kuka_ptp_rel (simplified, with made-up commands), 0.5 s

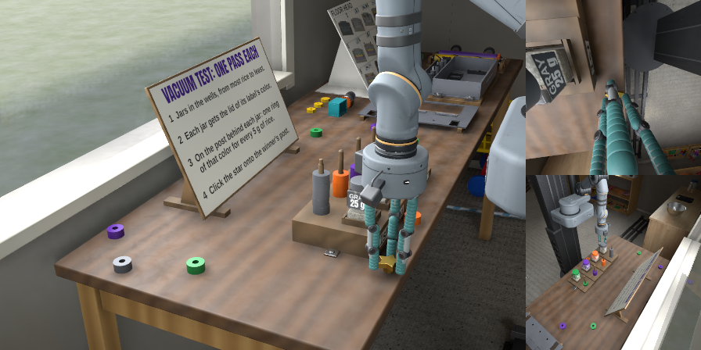R joints -90 109 49 136 2 -6 35, 303 72 26, 1 0 -100, -80 -60 0, 35. Torso joints 776. Base. Camera 71 939 590, 43 -80 -42, -89 -46 -4

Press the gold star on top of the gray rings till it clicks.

PTP_REL {A1 4.14, A2 -3.14, A3 -19.31, A4 -1.21, A5 -7.54, A6 23.96, A7 -0.93}
GRIP(26.4)
